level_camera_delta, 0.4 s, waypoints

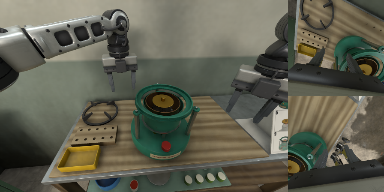R 279 214 224, 0 100 0, 75 0 -66, 53. L -81 217 372, 0 100 0, 97 0 23, 68. Base. Camera 459, 0 58 82, 100 0 0

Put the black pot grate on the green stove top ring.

R531524559500483500507 L465549516500422500501 B500500500
